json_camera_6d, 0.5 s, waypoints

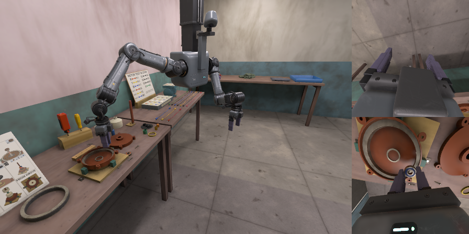R -384 148 907, 3 93 38, -4 -38 93, 31. L 410 66 1143, 3 92 38, -70 29 -65, 94. Base. Camera 1374, -3 -92 -38
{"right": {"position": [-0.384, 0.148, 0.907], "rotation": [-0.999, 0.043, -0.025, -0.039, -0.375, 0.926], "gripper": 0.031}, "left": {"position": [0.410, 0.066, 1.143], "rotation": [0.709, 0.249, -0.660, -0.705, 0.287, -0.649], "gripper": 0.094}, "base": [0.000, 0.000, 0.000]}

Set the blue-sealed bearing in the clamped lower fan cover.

{"right": {"position": [-0.422, 0.192, 0.870], "rotation": [-0.947, 0.144, -0.287, -0.320, -0.346, 0.882], "gripper": 0.000}, "left": {"position": [0.410, 0.066, 1.143], "rotation": [0.709, 0.250, -0.659, -0.705, 0.287, -0.649], "gripper": 0.094}, "base": [0.000, 0.000, 0.000]}
